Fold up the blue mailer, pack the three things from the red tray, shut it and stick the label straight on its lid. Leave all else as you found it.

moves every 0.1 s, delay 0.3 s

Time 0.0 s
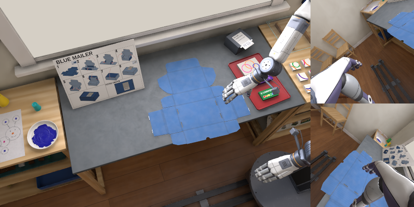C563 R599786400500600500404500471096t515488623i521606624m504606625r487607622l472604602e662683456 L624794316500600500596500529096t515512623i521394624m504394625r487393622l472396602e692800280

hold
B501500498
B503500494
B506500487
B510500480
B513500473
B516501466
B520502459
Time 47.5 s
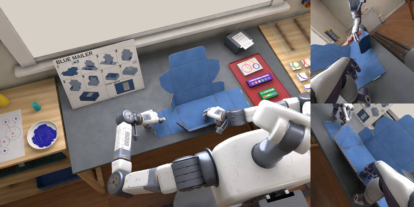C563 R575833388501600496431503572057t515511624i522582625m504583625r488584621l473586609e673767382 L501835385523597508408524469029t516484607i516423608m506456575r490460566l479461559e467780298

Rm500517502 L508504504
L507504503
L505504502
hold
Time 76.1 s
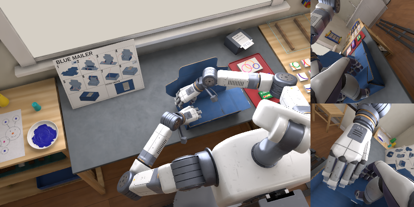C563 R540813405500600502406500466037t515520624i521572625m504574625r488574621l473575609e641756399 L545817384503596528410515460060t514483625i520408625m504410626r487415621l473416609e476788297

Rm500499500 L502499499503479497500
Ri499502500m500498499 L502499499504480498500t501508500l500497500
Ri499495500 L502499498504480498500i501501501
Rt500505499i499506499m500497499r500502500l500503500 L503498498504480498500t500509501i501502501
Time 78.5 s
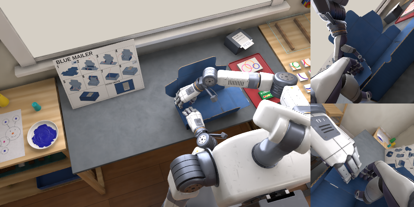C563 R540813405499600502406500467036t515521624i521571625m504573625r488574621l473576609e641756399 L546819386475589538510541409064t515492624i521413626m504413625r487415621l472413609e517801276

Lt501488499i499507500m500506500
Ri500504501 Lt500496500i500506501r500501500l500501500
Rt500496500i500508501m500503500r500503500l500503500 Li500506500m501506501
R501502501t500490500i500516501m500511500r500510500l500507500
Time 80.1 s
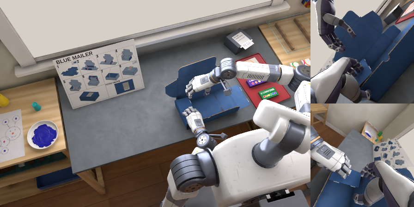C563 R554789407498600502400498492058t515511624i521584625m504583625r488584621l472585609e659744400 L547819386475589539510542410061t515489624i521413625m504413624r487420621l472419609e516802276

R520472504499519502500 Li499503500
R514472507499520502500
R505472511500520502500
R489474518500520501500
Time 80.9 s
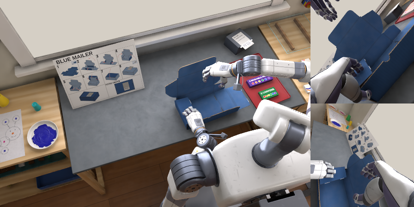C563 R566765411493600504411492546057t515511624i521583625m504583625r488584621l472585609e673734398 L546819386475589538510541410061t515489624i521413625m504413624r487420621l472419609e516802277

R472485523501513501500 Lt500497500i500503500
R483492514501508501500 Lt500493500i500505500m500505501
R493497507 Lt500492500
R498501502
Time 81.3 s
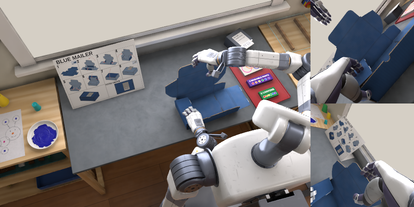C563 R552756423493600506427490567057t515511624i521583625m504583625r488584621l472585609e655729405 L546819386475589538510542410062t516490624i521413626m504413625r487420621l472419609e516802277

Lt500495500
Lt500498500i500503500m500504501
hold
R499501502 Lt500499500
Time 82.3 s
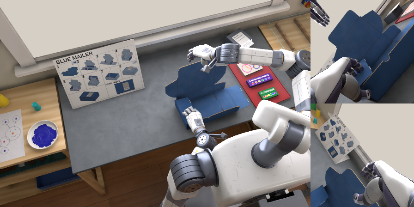C563 R548754426492599508432489572057t515511624i521583625m504583625r488584621l472585609e649728406 L546819386475589538510542410060t515488625i521413625m504413625r487420621l472419609e516802277

R488516513497500497500 L499509501e497498503
R479531523494500494500 L501509501e495499507
R480541519492500492500 L502509503e494500509
R491537505492500492500 L504508503t501496499i500503500m500504500e496502510
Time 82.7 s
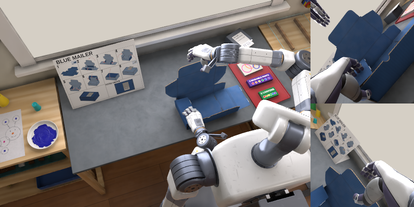C563 R547754427493599508432489572057t515511624i521583625m504583625r488584621l472585609e649728406 L546819386475589538510541410060t515488625i521413625m504413625r487420621l472419609e516802277

R503519487494500495500 L505508503t501495500i500503500m500504501
R510501475496500497500 L506507503
R511493474498500498500 Lt501497500
R508496480498500498500 Li499500500
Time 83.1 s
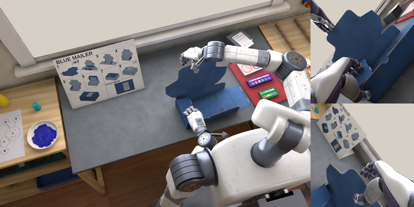C563 R542768431503600497431504573057t515511624i521583625m504583625r488584621l472585609e640731407 L548820387475589538510541409060t514489624i521415625m504413624r487420621l472419609e514802280

R506499483497500498500 Lt501499500i500499500
R506499483497500498500 Lm500503500
R506499483498500497500
R506500484498500498500 L500504500t500499500
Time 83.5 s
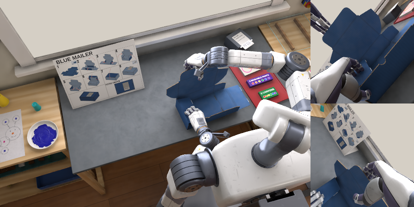C563 R546766421506600494432508572057t515511624i521583625m504583625r488584621l472585609e642731407 L549820388475589537510541409058t514488624i521416625m504414625r487420621l472419609e516803281

R504501490 L500505500
L499507500i500499500
R500501500 L499508500
Ri500499501 L499508500
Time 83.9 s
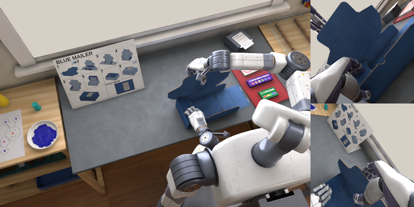C563 R548766414508599491432512572057t515511624i521583625m504583625r488584621l472585609e643731407 L549820388475590536510540409058t515489624i521416625m504417625r487419621l472419609e516803281

L500507500t500499500
L500507500
hold
Ri500500499
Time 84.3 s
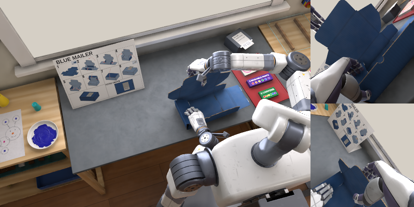C563 R549766414509599491432513572057t515511624i521583626m504583625r488584621l472585609e643731407 L549822388475590536510540409059t515489624i521415625m504416625r487418621l472419609e515802281

hold
R499500501
hold
hold
hold
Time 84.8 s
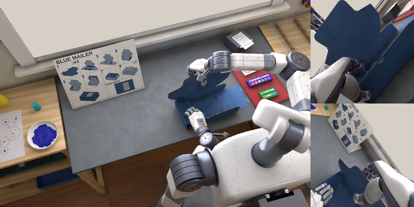C563 R549766414509599491432513572057t515511624i521583625m504583625r488584621l472585609e643731407 L550822388475589537510540409059t515489624i521415625m504416625r487418621l472419609e516802281

R500500500
hold
hold
R499500501
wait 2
R498484505t500510500i500489500m500490500r500490500l500490500
R500470508500499500500t501510499i500494500m500497500r500494500l500495500
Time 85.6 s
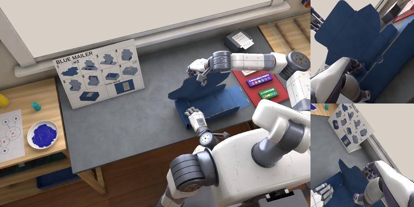C563 R549766413509599491432513572058t515511624i521584625m504583625r488584621l472585609e643731407 L550822388474589537510540409059t515489624i521415625m504416625r487418621l472419609e516802281

R515469500502493502500t502524496i500487499m500494499r500494500l500495500
R532481488503487504500t503537488i499481496m500490497r500496500l500497500e542493495
R543492481504483505500t503536487i499479495m500487497e556503489 Le498500500
R542500481504481506500t499486503i500504501m500498501e556509484 L499505500
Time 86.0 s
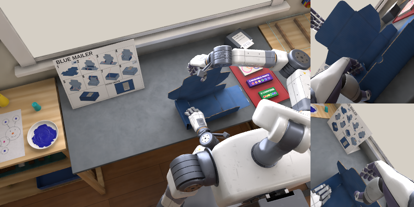C563 R549758415508599491431512571043t515519624i521576625m504578625r488577622l472579610e642728407 L550822388475589537510540409059t515489624i521415625m504416625r487418621l472419609e516802281

R528510484503480505500
R512520488502480503500i501512503
R494528493501480501500
R483535497500480500500
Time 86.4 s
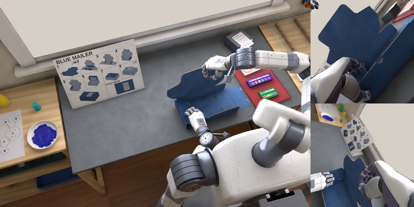C563 R565755408502600499415502553012t517540620i520565624m504569624r488574622l472576610e662728403 L550822388475589537510540409059t514489624i521415625m504416625r487417621l472419609e515802281

R475538499500480500500
R473539499500480500500
R473539499500480499500
R473538499500480499500
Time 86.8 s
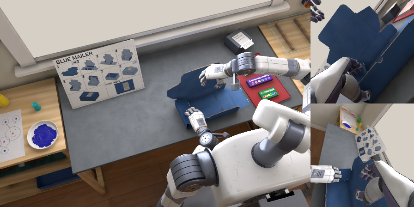C563 R562767405500600501404500527037t515521624i521573625m504573625r488573622l472576610e667735400 L550822388475589537510540409059t515489624i521415625m504417625r487417621l472419609e515802281

R473539499501479500500
R473538499501480500500
R474539499501480500500
R474538499500481500500
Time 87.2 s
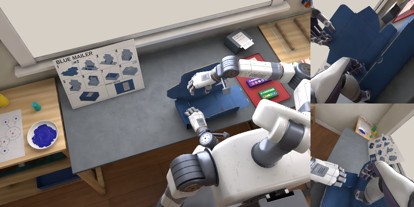C563 R551782404501600501400501499037t515520624i521573625m504573625r488573622l472576610e657743402 L550822388475589537510540409059t515489624i521415625m504417625r487417621l472419609e515802281

R478540499500484500500e472515497
R483540499500488500500
R491535500501493500500
R496527500
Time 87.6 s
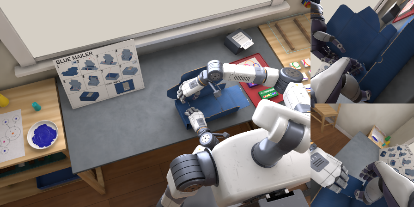C563 R541798404501600501404501472037t515520624i521573625m504573625r488573622l472576610e645751401 L550822388475589537510540409059t515489624i521415625m504417625r487417621l472419609e515802281

R499519501
R500515501
R500512501
R501511501
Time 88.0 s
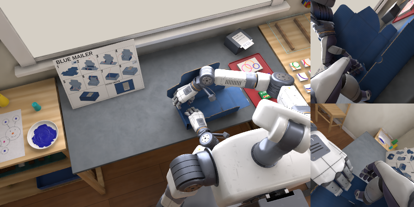C563 R537811403501600502407502464037t515520624i521573625m504573625r488573622l472576610e638756399 L550822388475589537510540409059t515489624i521415625m504417625r487417621l472419609e515802281

R503512502 L499505500
R506513503i500502501m500502501 L501505500
R508514504i500503501 L502505501e499501502
R510514505m500502501 L504504501t500501500m500499500r501498500l500495500e496501506
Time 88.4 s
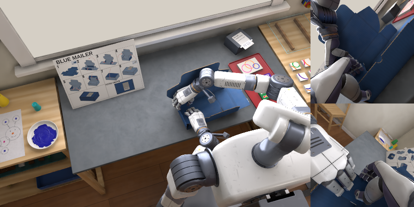C563 R537813403499600502407500464036t515520624i521571625m504571624r488573622l472576610e638758398 L550822388475589537510540409058t515489624i521415625m504416625r487417621l472419609e515802281

R511514505i500502501m500502501 L504504502i500501500l500494500e494501508
R511515505m500501501 L504503502t500499500m500501500r501505500l500501500e495501508
R509515504 Ll500505500
R508515504m500500502 L500501502
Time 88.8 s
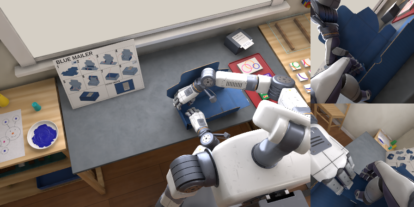C563 R538813404498600502407499464038t515520624i521573625m504574625r488573622l472576610e640759398 L551823387475590536510540409059t515490624i521415625m504416625r487415621l472416609e515802282

R506515503i500502502
L499500502500500500500
hold
R504515502
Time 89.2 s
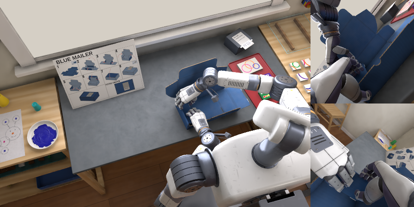C563 R541814405498600502407499464038t515520624i521573625m504573625r488573622l472576610e642759398 L552824388475590536510539408059t514490624i521416625m504417625r488419621l472419609e513803284

Rm499501500
hold
hold
Ri499500500 L497496501
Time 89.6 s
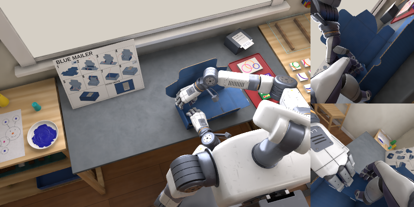C563 R541814405498600502407498464038t515520624i521574626m504573626r488573622l472576610e642759398 L552823388475590536510539409059t514490624i521416625m504417625r488419621l472419609e513803284

L496489500
L491486500500498500500
Rm501501500 L487487500500496500500t500501500m500498500r499494500l500494500
L486492501
L487498501r500495500
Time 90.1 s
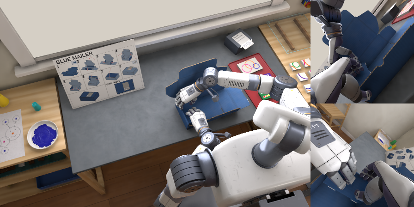C563 R541814405498600501407498464038t515520624i521574625m503573626r488573622l472576610e642759398 L551820387475590536510539409059t515490624i521416625m504417625r488421621l472419609e513803284

Ri500499501 L491504502
L495508502t498498500
L498510503t498497500
L499510503
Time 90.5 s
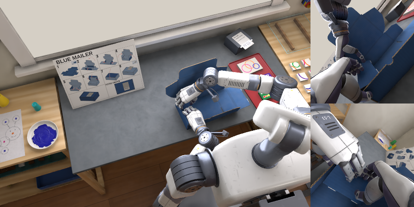C563 R541814405498600501407498464038t515520624i521574625m504573625r488573622l472576610e642759398 L546817386474590535513540409063t516493624i521416625m504415625r487415621l472413609e512802283

Ri500499500 L499508502t499496500
L499506502t500496500
Lt500496500m501502501
Rm499500500 Lt500496500
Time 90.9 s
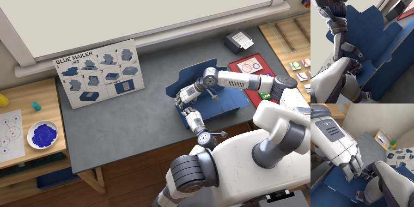C563 R541814405498600502407498464038t515520624i521573626m504573625r488573622l472576610e642759398 L546820387473590536513540409063t514493624i521416625m504414625r488415621l472413609e511802282

Lt501496500
Lt501495500m500503500
R503513502t500493501i501506501m500507500r500507500l500507500
R503509502t500490501i501511501m501512500r500510500l500510500 L499506503m500504500
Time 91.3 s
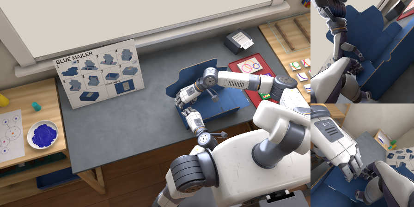C563 R541814405498600502407498464038t515520624i521573625m504573625r488573622l472576610e642759398 L546820386473589536513540409062t514492624i521416625m504414625r488415621l472413609e511802282

R502504501i501512501m501514500 L500507503r499501501
R500498500i500512500m501512500
R498490500i500511500 Lt502496500r500501501
R501478501m500504500e503485507 Lm500503500
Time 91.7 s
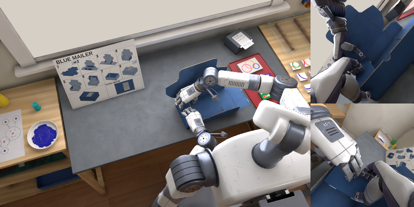C563 R541814405499600502407499464049t515513625i521577625m504579625r488581622l472584610e642759398 L546820387473589536513541409061t514491624i521416625m504414625r488415621l472413609e511802282

R508468503500502499500i500501500m499497501 Lm499503500
R516463505500508500500i500495500m499495501 Lr501503500
R522463504500514502500 Lt502496501
R524465503499517502500
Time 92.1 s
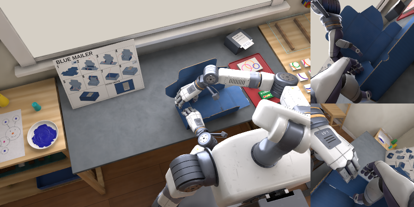C563 R542808405501600503407502464063t515510625i521589626m505588625r488583622l472586610e642756399 L546821387473589536512541410060t515491624i521416625m505415625r487413622l472413609e511802282

R524469502499519502500 Lr501504500
R523470503499520502500i500499500
R523472503499520502500 Lt501496500r501505501
R523471502499519502500
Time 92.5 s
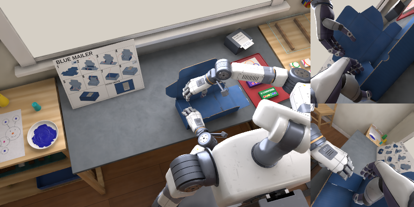C563 R551793406499600502402499483058t515510625i521584626m504583626r488583622l472586610e653750400 L546821387473589536512541410060t515491625i521416625m504415625r487413621l472413609e511802282

R523472502499519502500
R522471503499519502500 Lm499503500r501506500
R520472504499520502500 Lt501496499
R512472507500520502500
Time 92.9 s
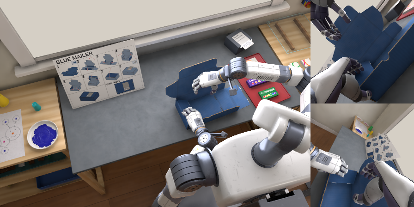C563 R560781407496600502401496510058t515510625i521583626m504583626r488583622l472586610e666745398 L546820387473589536512541410060t515491625i521416625m504416625r487413622l472413609e511802282

R503473510500520502500e500487503 Lr502506500
R489474516500519501500e485487511 Lt500496500
R476475521500519501500e469487517 Lr502507500
R468477524501519501500
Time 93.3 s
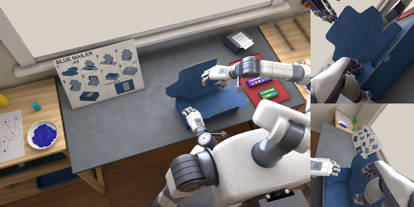C563 R567769409493600503407492537058t515510625i521583626m504583626r488583622l472586610e674740396 L546820387473589537512541410060t516491624i521416625m504416626r487414622l472413609e511802282

R476485517501512501500 Lm499502499r501507500
R489495507500505500500
Lr501507500
hold
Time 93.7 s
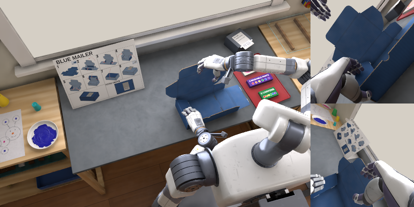C563 R558759416493600506420491560058t515510625i521583626m504583626r488583622l472586610e664735402 L546820387473589537512541410060t516491624i521416625m504416626r488414621l472413609e511802282

R500501501 Lt499497500r500508500
hold
L499501501500500500500
hold
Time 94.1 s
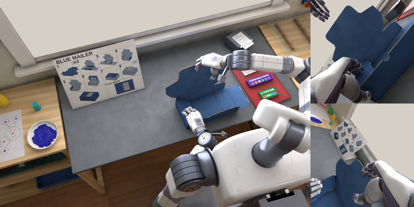C563 R557758417493600506422491561058t515510625i521583626m504583626r488583622l472586610e660734403 L546820387473589537512541410060t516491624i521416625m503416625r488414621l472413609e511802282

Lm500501501
L500502500t499496500
Lm501500501
R497499502500501500500 L500504500498500499500r500503500
